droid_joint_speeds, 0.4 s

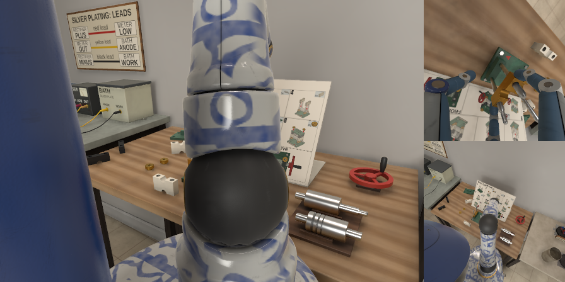R joints -36 17 -16 112 24 49 -84, 432 217 123, -1 24 -97, 1 97 24, 78, tips 0 -46 146, 41 24 146, -42 23 147. Torso joints 472. Base. Camera -167 -131 383, 77 54 -33, 56 -83 -4

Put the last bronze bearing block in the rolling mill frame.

[0.37, 0.20, 0.23, 0.23, 0.65, -0.31, -0.78, 0.55, 0.000, 0.000, 0.000, -0.004, -0.003, 0.000, 0.004, -0.002, -0.003, 0.000, 0.000, 0.000, 0.000]
